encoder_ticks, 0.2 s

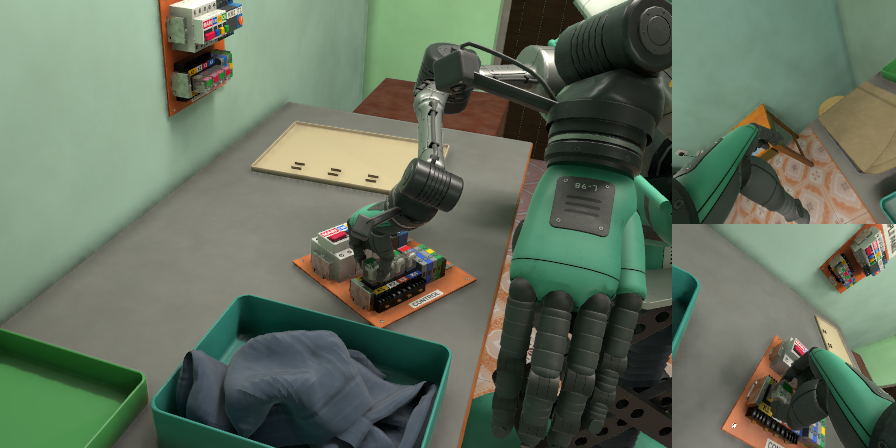R joints 109 -11 -99 70 76 -114 129, 492 81 67, -11 -10 -99, 56 -83 2, 13, tips 15 27 124, 15 64 126, 7 45 63, -10 43 55, -22 42 50. L joints 130 78 -80 85 55 -111 55, 471 577 326, -1 1 -100, -42 -91 -1, 96, tips 15 12 123, 21 -106 124, 4 -106 125, -13 -107 122, -28 -104 102. Torso joints 167. Base. Camera 641 903 628, -9 -86 -50, -100 8 4
3286,1923,917,2840,2917,747,3519,13,15,27,124,15,64,126,7,45,63,-10,43,55,-22,42,50,3530,2933,1138,3021,2671,788,2672,96,15,12,123,21,-106,124,4,-106,125,-13,-107,122,-28,-104,102,167,0,0,2048

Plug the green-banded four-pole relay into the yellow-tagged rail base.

3284,1914,918,2833,2917,746,3521,0,16,38,122,16,53,123,7,45,63,-10,43,55,-22,42,50,3530,2933,1138,3021,2671,788,2672,96,15,12,123,21,-106,124,4,-106,125,-13,-107,122,-28,-104,102,167,0,0,2048
